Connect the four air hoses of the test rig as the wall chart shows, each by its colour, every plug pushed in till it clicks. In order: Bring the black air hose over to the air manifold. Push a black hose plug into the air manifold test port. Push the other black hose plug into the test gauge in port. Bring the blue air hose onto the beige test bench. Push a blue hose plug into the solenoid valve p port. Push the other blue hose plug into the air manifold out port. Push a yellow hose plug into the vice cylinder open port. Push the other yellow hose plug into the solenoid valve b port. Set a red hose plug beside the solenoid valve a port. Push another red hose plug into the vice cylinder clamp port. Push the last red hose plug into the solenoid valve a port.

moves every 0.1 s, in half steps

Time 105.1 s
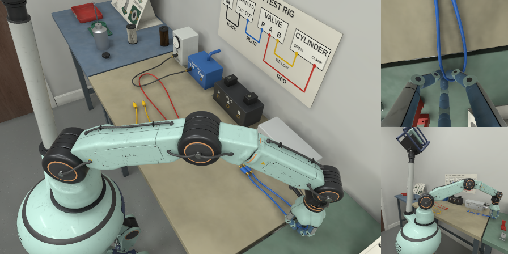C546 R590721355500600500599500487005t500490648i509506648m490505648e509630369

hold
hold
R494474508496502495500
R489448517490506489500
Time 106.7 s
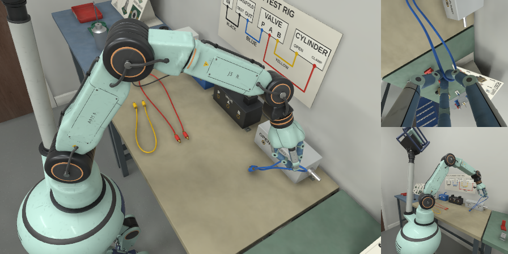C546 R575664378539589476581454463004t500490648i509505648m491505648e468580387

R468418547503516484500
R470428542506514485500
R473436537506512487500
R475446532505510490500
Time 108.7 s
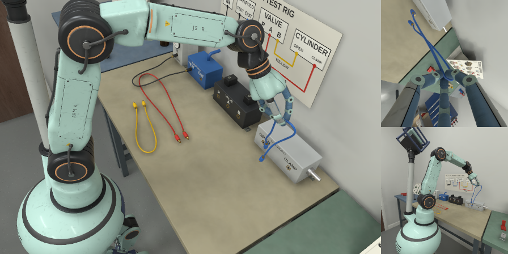C546 R565638393551582474564444447004t500490648i509505648m491505648e449572389

hold
hold
hold
hold
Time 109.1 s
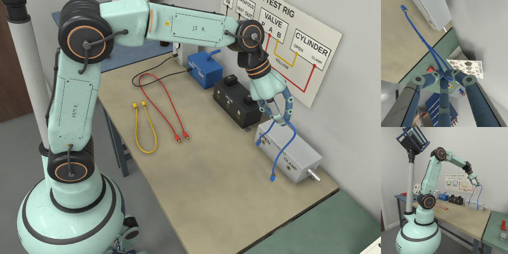C546 R565638393551582474564444447004t500490648i509505648m491505648e449572389

hold
hold
hold
hold
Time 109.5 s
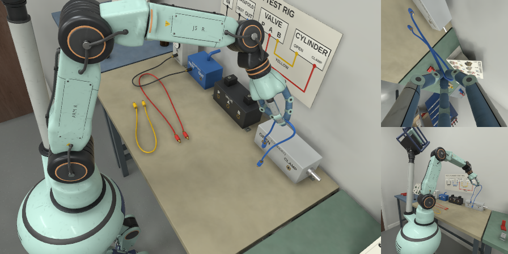C546 R564638393551582474564444447004t500490648i509505648m491505648e449572389

hold
hold
hold
hold
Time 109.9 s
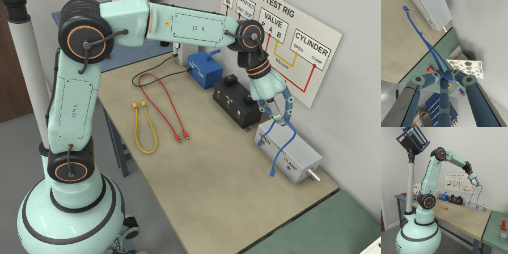C546 R565638393551582474564444447004t500490648i509505648m491505648e449572389

hold
hold
hold
hold
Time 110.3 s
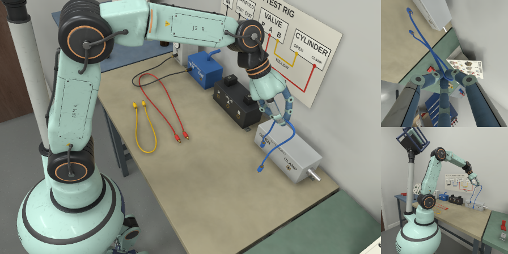C546 R565638393551582474564444447004t500490648i509505648m491505648e449572389

hold
hold
hold
hold
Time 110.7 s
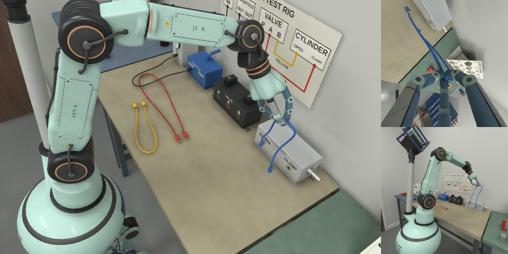C546 R565638393551582474564444447004t500490648i509505648m491505648e449572389

hold
hold
hold
hold
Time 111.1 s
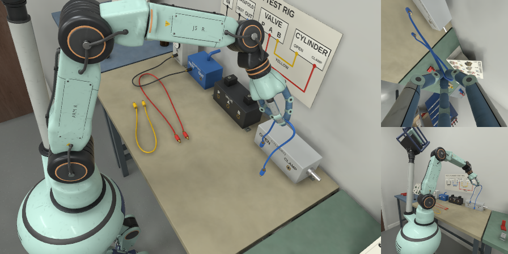C546 R565638393551582474564444447004t500490648i509505648m491505648e449572389

hold
hold
hold
hold
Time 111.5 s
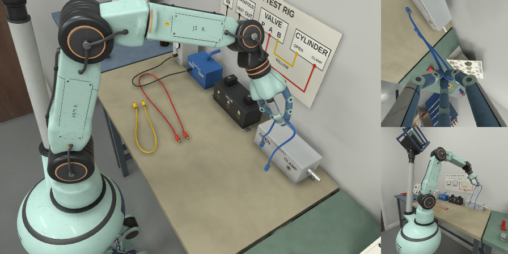C546 R565638393551582474564444447004t500490648i509505648m491505648e449572389

hold
hold
hold
hold
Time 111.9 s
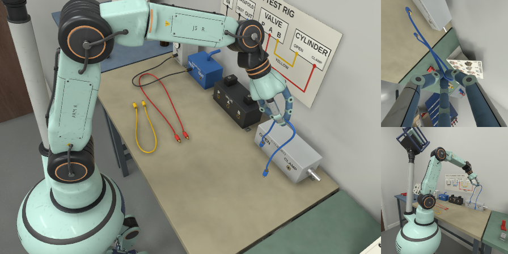C546 R565638393551582474564444447004t500490648i509505648m491505648e449572389

hold
hold
hold
hold
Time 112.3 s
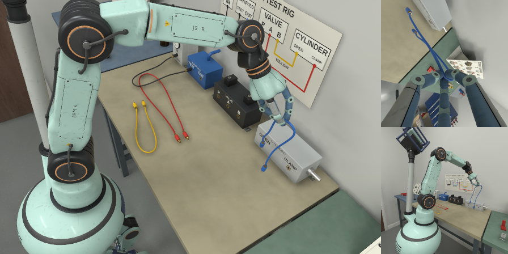C546 R565638393551582474564444447004t500490648i509505648m491505648e449572389

hold
hold
hold
hold
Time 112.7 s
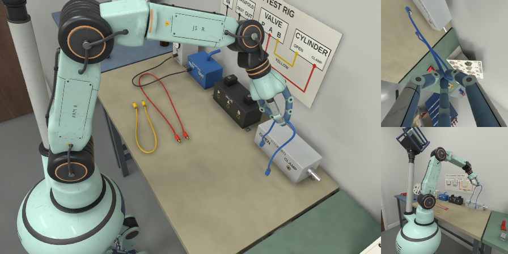C546 R565638393551582474564444447004t500490648i509505648m491505648e449572389

hold
hold
hold
hold
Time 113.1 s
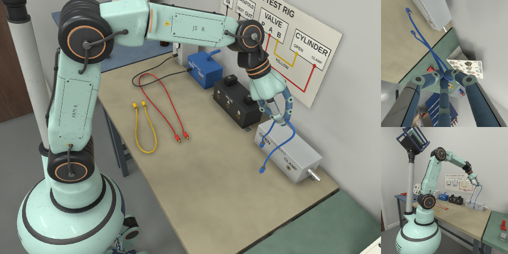C546 R565638393551582474564444447004t500490648i509505648m491505648e449572389

hold
hold
hold
hold
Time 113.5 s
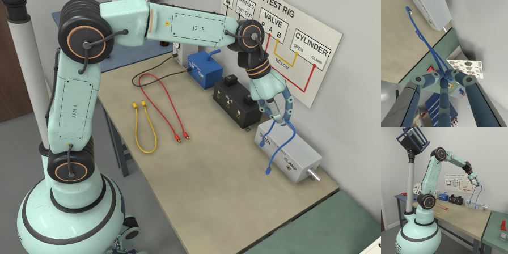C546 R565638393551582474564444447004t500490648i509505648m491505648e449572389

hold
hold
hold
R494500508
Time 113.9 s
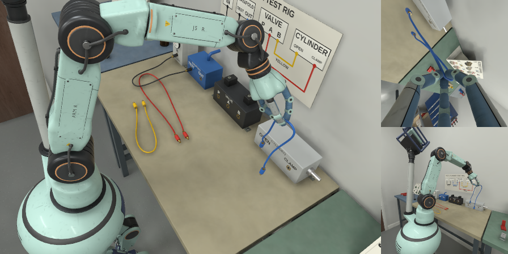C546 R565638393551582474564444447004t500490648i509505648m491505648e449572389

R489500518
R483500529
R477500538
R472500548502498499500
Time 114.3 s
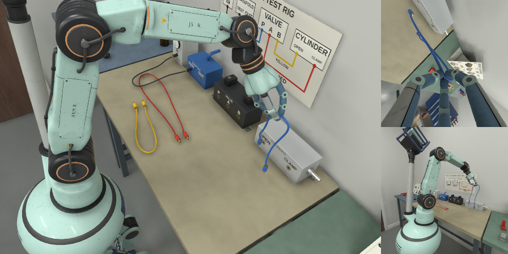C546 R561638399551582474564444447004t500490648i509505648m491505648e447572389

R467502556
R460502567
R455500577
R448502588503498501500
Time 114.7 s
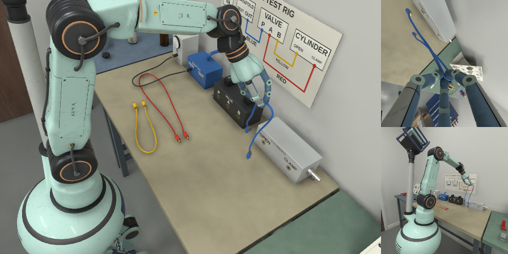C546 R553638414552582475564443448004t500490648i509505648m491505648e444571391

R444502594
R440502597503498501500
R443502598503498501500
R445502597503498501500
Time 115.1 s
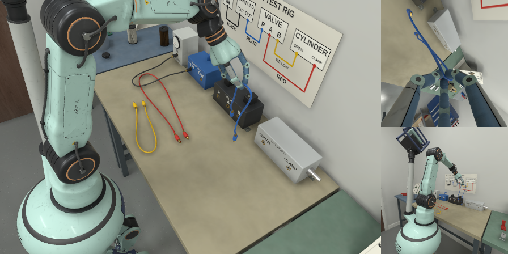C546 R540638435552582476565444448004t500490648i509505648m491504648e442571394

R445502597503498503500
R446502601505498502500
R453504601504498501500
R458506604503498501500
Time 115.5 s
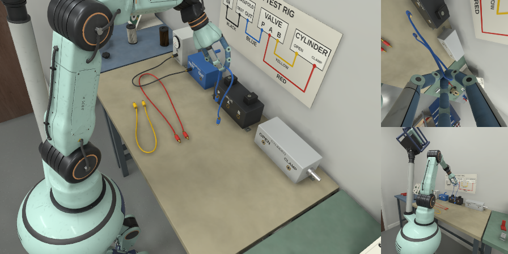C546 R528639457552583479565445448004t500490648i509505648m491504648e444573401

R463506602503498503500
R464510597505498502500
R464516591506498500500
R464526580507498502500
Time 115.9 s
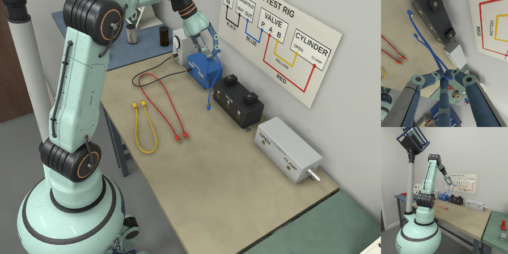C546 R520641478551584481566447447004t500490648i509505648m491504648e447578414

R465534569509498501500
R464540555510498503500
R461548541510498503500
R456558526511500502500
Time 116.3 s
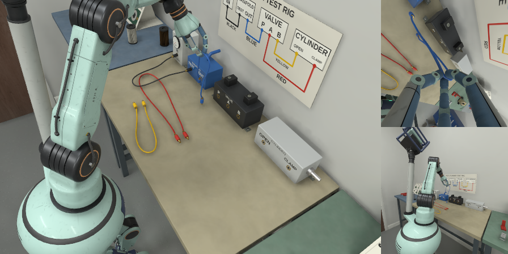C546 R512650491550585487568452445004t500490648i509505648m491504648e447581421

R450564515514500504500
R442570499517500505500
R437576488517498507500
R433580479518498509500
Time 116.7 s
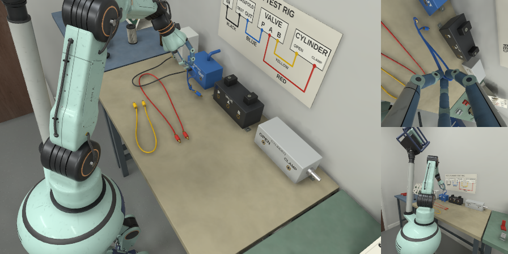C546 R499666492548588497569460440004t500490648i509505648m492504648e443578418

R431582473517496513500
R429582472516496516500
R428582470517498518500
R428580470517500519500
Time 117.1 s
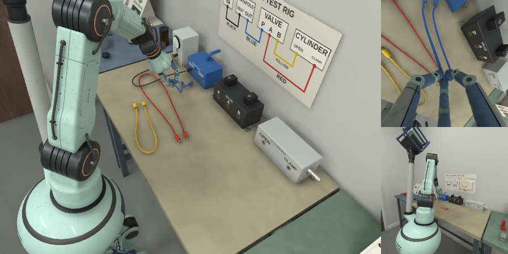C546 R485682487540591507573473438003t500490648i509505648m491504648e441576412

R426578471516502522500
R427580472514504523500
R431582473513504525500
R439574477510506524500
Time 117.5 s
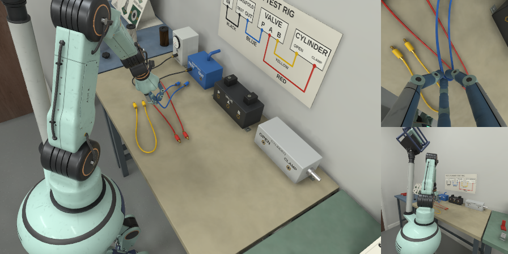C546 R467702480524595519575494434003t500490648i509505648m491503648e440576413

R446568479510508522500
R453560480507508521500
R460552482507508519500
R470544487505508515500
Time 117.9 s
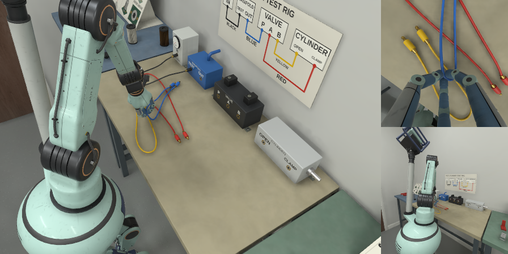C546 R456715476511597523570509429003t500490648i509505648m491503648e442579419

R475538490503506514500
R483528493501506510500
R490520495503504508500
R495512498
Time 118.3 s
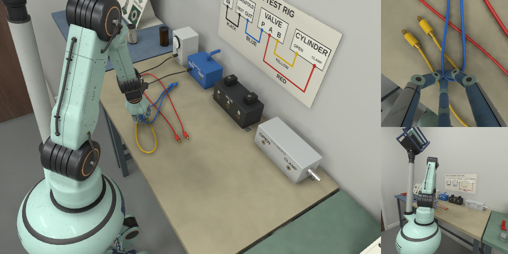C546 R452721475504597525566516426003t500490648i509504648m492503647e444581423

hold
hold
R499500498500502500500
hold
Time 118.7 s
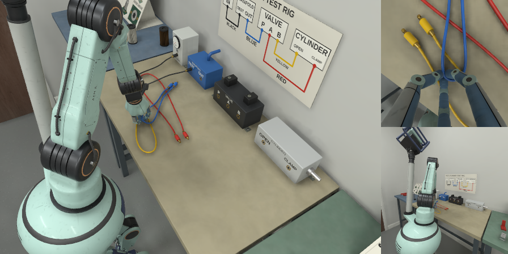C546 R452722474504597525565517426003t500490648i509504648m492503647e444582423

hold
hold
Rt500513493i483491489m516492490
Rt500506495i490495493m508497494
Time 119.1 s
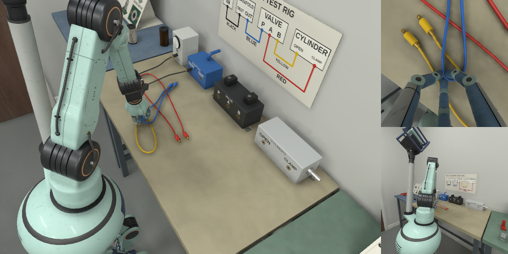C546 R452722474504597525565517426003t500490648i509504648m492503647e444582423

Rt500496498i501502497m498503498
Rt500492499i506505498m492506499
Rt500491500i507505499m491507500
Ri506505501
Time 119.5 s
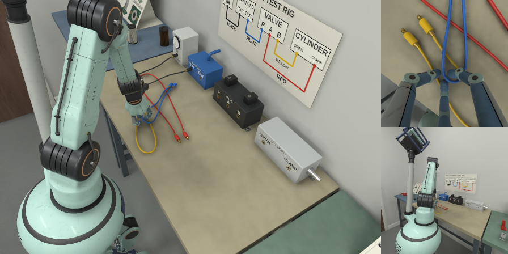C546 R452722474504597525565517426018t500482646i514508646m485508646e444582423

Rt500498500i503502501m497502501
hold
Rt500495500i505502500m495503501
hold
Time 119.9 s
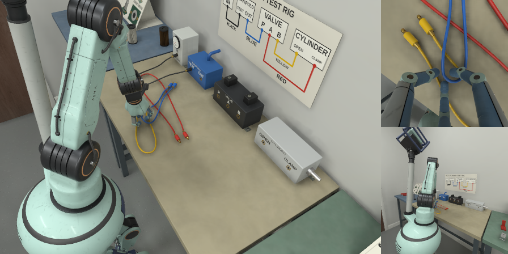C546 R452722474504597525565517426026t500479646i518510647m482511647e444582423

Ri504502500m496502500
hold
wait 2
R500498500
R500496500
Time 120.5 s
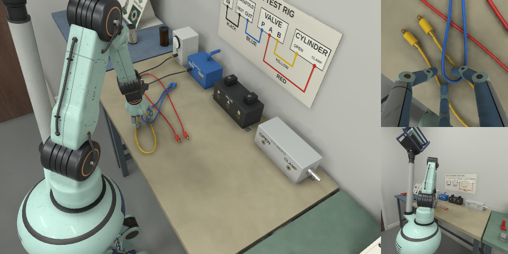C546 R452722474504597525565517426032t500476646i521512647m479512647e444582423

R500492500
R500486500
R500478500
R500472500
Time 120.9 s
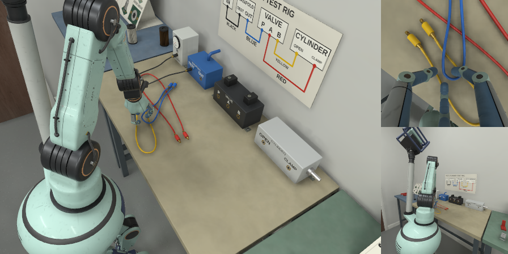C546 R452719474504597525565517426032t500476646i521512647m479512647e443580420

R498472501
R498484501
hold
hold
hold
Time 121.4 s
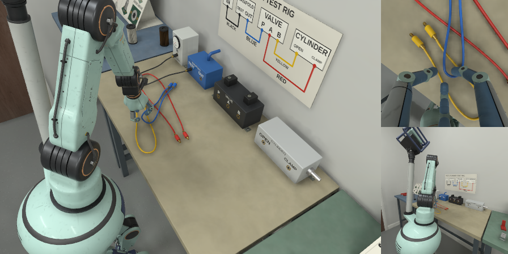C546 R452715474504597525565517426032t500476646i521512647m479512647e442578417

R500478500
R500460500500498500500t500505500i495497500m505497500
R501464504508496497500t500511500i490494500m510494500
R506478513517496494500t500505500i497498500m504498500
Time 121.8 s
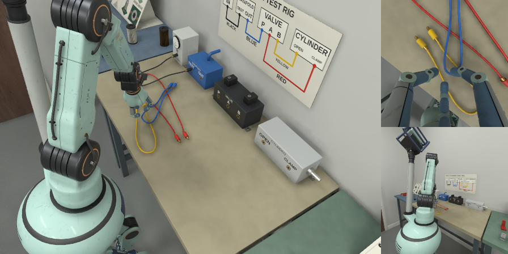C546 R452709475505596527566518427023t500480647i517510647m483510647e440575412

R513480525521492493500t500504498i494497497m506497497
R518476534520486491500t500504500i496498500m504498500
R521476541521484488500t500504499i495497498m505497498
R523478547521484486500t500506498i492495496m508495496
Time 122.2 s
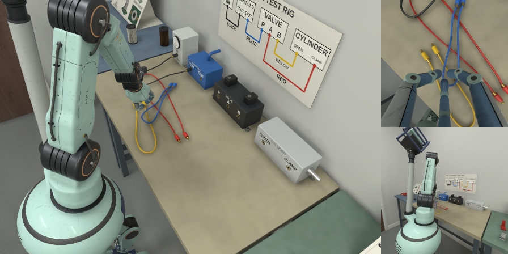C546 R456704482508590543574524437011t500486646i512507646m488507646e440574409

R525480553519482483500t500500501i501500500m499500500
R529484558517482477500t500502499i498499499m502499499
R531492559516482473500t500505498i494497498m506497498
R530498562513482470500t500498501i503502502m497502502
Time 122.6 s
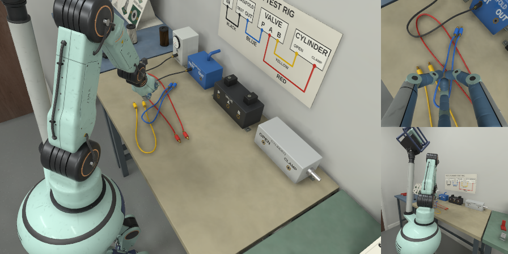C546 R462700495514582555585519450003t500490644i508504644m492504644e442576413

R528506562510482469500t500501500i499500500m501500500
R527512560508484468500t500496502i504502502m496502502
R526516557506486468500t500502499i497498499m503498499
R523522555503486467500t500506497i492496496m508495496
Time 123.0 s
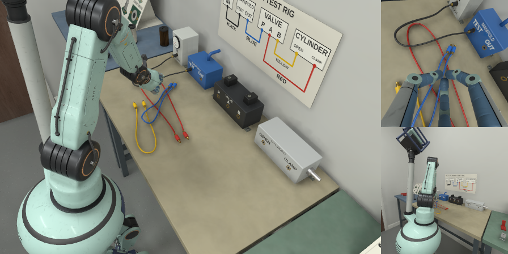C546 R468702509525574562593501462006t500488646i509505645m491505645e444582424

R522526552499486466500t500509496i489494494m511494494
R518530547495488466500t500497502i503502502m497502502
R516532539493490468500i505503503m495503503
R514534533494492470500
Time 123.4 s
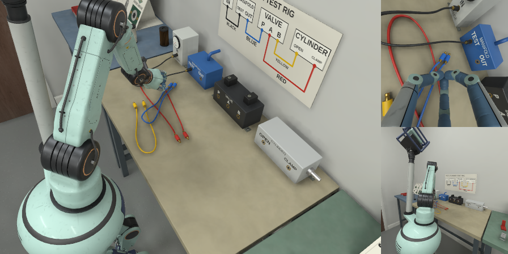C546 R473709519537569563593476472004t500489646i508505645m492504645e445590436

R509528525494494477500
R506522517494496483500
R503514509497498491500
R501506504499498496500
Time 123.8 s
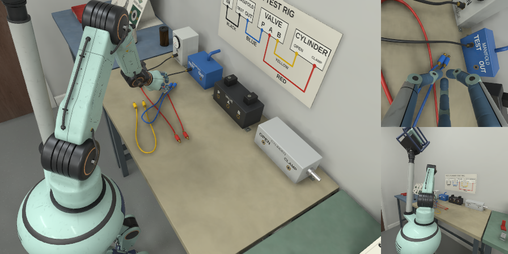C546 R475714523543566561590463476009t500487646i511506647m489506647e444596442

hold
R500500500
hold
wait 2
R513502512500498500500t500505500i496498500m505498500
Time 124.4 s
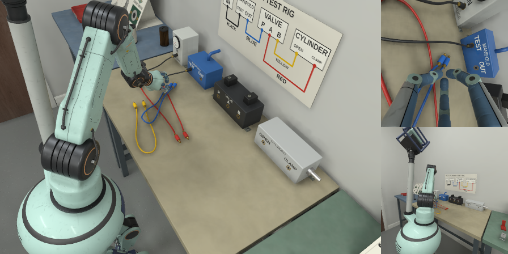C546 R475714524543566562590463477009t500487646i511506647m489506647e444596443

R524504528497496503500
R532506538493490509500t500505500i495498500m505497500
R535504539488484515500t500505500i495497500m505497500
R531506534487482517500t500502499i497498498m503498498
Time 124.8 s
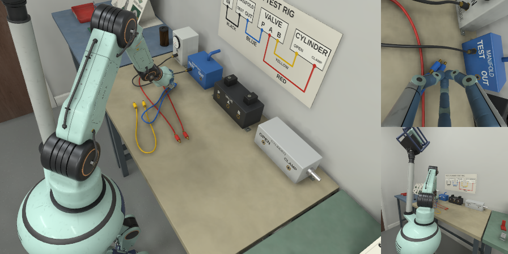C546 R482715531533573560594469487000t500492647i507504648m493504648e449599443

R524508528485480518500t500507497i492495495m509495495
R519508523487480517500t500511494i486492491m514492491
R515508520489484517500t500513493i484491490m516490489
R510514516491488511500m516491490
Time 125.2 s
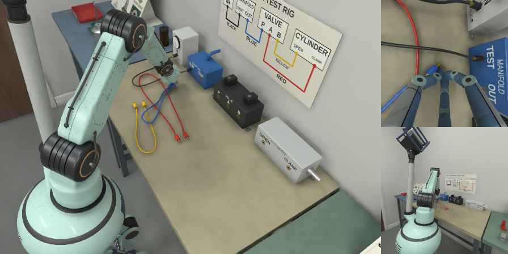C546 R486718536516581556598480502000t500494647i506503647m494504647e455603444

R505516513496494506500
R501516508t500512494
R501514504
R501512502
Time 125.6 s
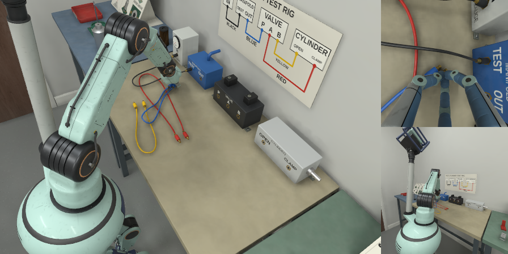C546 R486721537514582555598481504000t500494647i506504647m495504647e457606446

R502510499m515490490
R504510494500502500500
R509510489500506500500
R516512478498510501500
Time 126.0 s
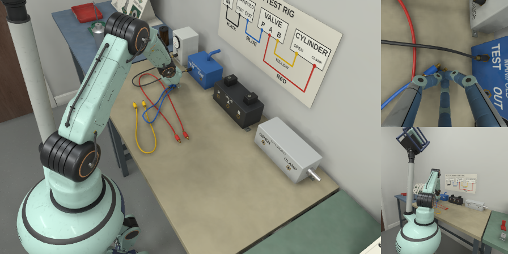C546 R487721536515582555598481501000t500495646i506504647m495504647e457606446

R521512469498514501500
R522510465498516501500
R524502466500518500500
R527500461500518500500
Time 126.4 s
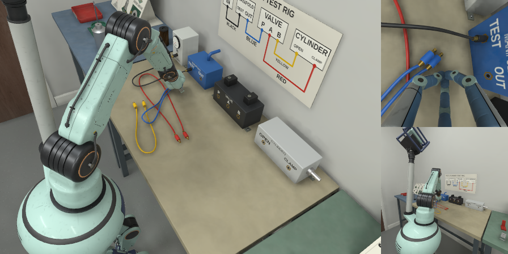C546 R493722528522582553598482489000t500494647i506504647m495504647e458604444

R527502463499518498500
R523502469498516501500
R517502475498512501500
R511500483499508498500
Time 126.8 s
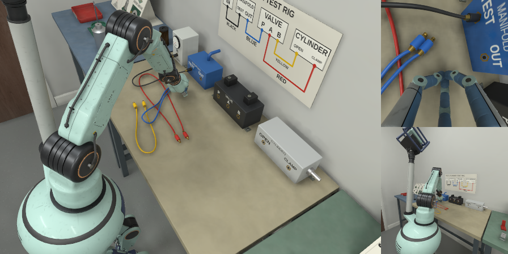C546 R497722522527582550596481479000t500494647i506504647m495504647e459602441

R507500489499504498500
R504494494500502500500
R501490496500502500500t500511494
R493490486502502493500t500504496i492495494m508494493
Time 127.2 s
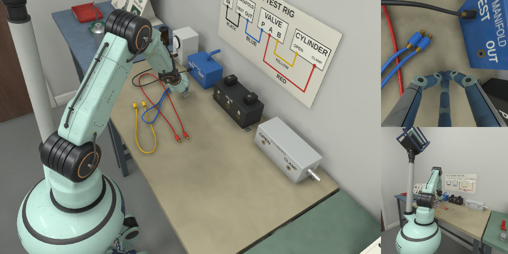C546 R498721521529582549595480477000t500494647i506504647m495504647e459601440

R484492478506502487500t500492499i504502498m496502498
R476490474511500483500t500486500i513507500m487507500
R471490470512500479500t500485501i513508501m487508501
R471490466513502476500m489506501
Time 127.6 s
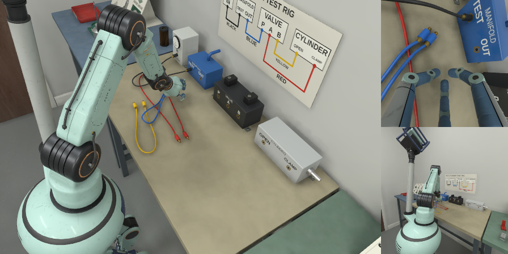C546 R493718515540573556592469474023t500480647i517510646m484510647e455597439

R474492469512502479500
R481494477507500485500
R492496488504500492500
R496500495
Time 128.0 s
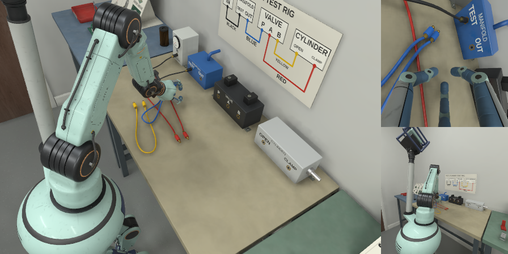C546 R490717510546566559588463472029t500477647i520511647m480511647e453596439

hold
hold
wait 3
R481496500491500505500
R462494500483498512500
